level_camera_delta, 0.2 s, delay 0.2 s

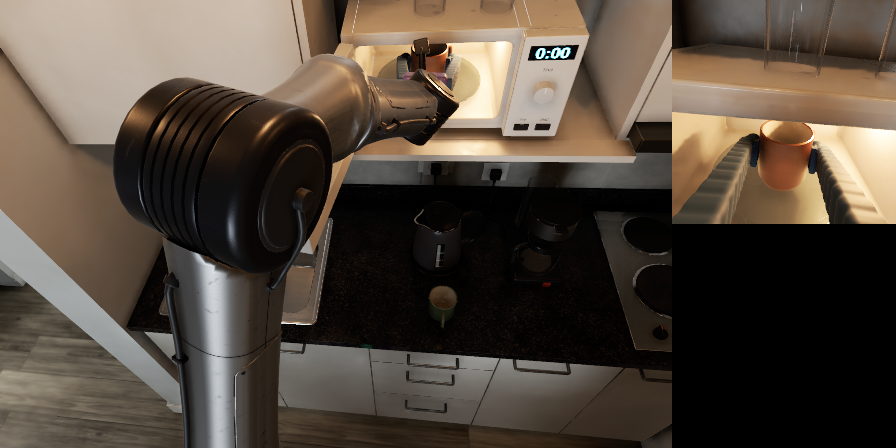R 153 587 943, 16 39 91, 98 1 -18, 80. Camera 1273, -8 77 64, 99 10 0

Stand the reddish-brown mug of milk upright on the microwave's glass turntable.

R506509535502500500490
